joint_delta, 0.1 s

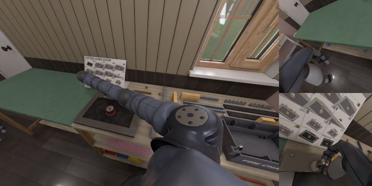R joints 65 13 -36 43 1 -103 93, 695 -331 97, 0 -1 -100, 5 -100 1, 18, tips 14 27 124, 23 62 125, 5 60 125, -10 43 56, -22 42 51. L joints 74 29 -63 61 59 -63 16, 738 207 154, 0 0 -100, -97 22 0, 29, tips 15 -24 125, 24 -69 125, 6 -69 126, -10 -40 66, -21 -39 60. Torso joints 659. Base. Head -51 42. Camera 102 -64 597, 47 -57 -67, -77 -63 0

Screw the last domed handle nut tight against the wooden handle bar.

R503497500492501502498504t500498500i500503500m500503500r500500500l500500500 L500500500499500500500501t500500500m500500500r500501499l500500500 B500500500
